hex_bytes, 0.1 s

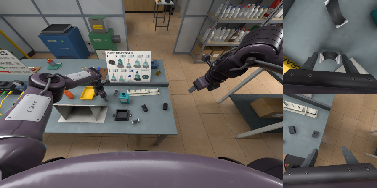R 300 387 327, 5 94 34, 92 -17 34, 70. L -328 689 469, 0 100 -1, 62 -1 -79, 70. Base. Head 0 53. Camera 720, 0 80 59, 100 0 0

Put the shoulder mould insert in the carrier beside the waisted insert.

8008008008008008005C9802804801800800800B9B800800800800800
